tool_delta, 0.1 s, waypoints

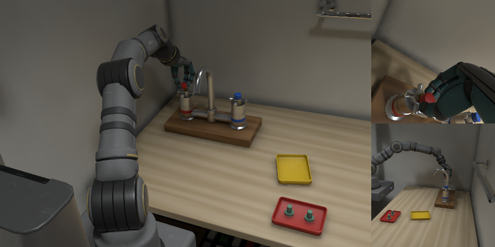R -57 601 1175, 0 100 -1, 73 1 68, 15, tips 13 23 104, 18 50 105, 3 50 105. Base. Camera 763, -4 54 84, 100 8 0

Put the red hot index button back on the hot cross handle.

R502507501499501500486t501513496i500492497m501495498 B500500500
